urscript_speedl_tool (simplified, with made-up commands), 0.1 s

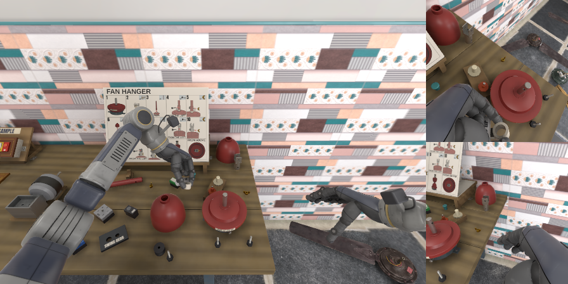R 282 457 297, -57 82 0, 0 0 100, 96, tips 15 -12 123, 21 106 124, 4 106 125, -13 107 122, -28 104 102. L -82 461 414, 26 69 -67, -55 -47 -69, 9, tips 15 -30 124, 16 -63 125, 6 -45 63, -10 -43 56, -22 -42 51. Base. Head 0 36. Camera 1379, 0 59 81, 100 0 0

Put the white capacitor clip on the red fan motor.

right: speedl(in_tool([0.000, 0.000, 0.000, 0.00, 0.00, 0.00]), a=5)
right: rq_move(0)
right: set_thumb([0.000, 0.000, 0.000])
right: set_index([0.000, 0.000, 0.000])
right: set_middle([0.000, 0.000, 0.000])
right: set_ring([0.000, 0.000, 0.000])
right: set_little([0.000, 0.000, 0.000])
left: speedl(in_tool([0.133, -0.137, 0.042, 0.03, -0.11, 1.16]), a=5)
left: rq_move(255)
left: set_thumb([0.000, 0.000, 0.000])
left: set_index([0.000, 0.000, 0.000])
left: set_middle([0.000, 0.000, 0.000])
left: set_ring([0.000, 0.000, 0.000])
left: set_little([0.000, 0.000, 0.000])
set_base([0.000, 0.000, 0.00])
set_head([0.00, 0.00])
